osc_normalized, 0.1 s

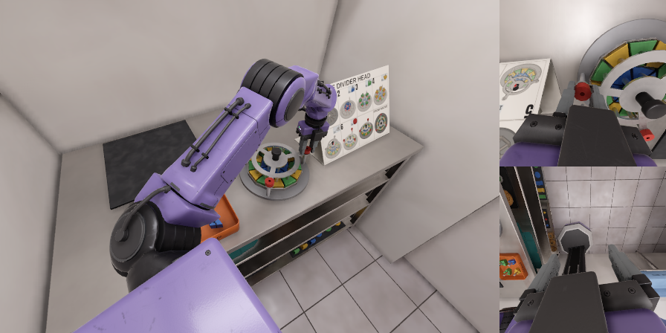R 388 -171 385, 0 0 -100, 0 -100 0, 94. L 620 378 92, 0 0 -100, -92 40 0, 31. Base. Head 52 48. Camera 99 61 629, 41 53 -74, 79 -62 0

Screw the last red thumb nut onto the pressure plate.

[0.000, 0.000, 0.000, 0.000, 0.000, 0.000, -1.00, 0.000, 0.000, 0.000, 0.000, 0.000, 0.000, 0.03, 0.000, 0.000, 0.000, 0.000, 0.000]
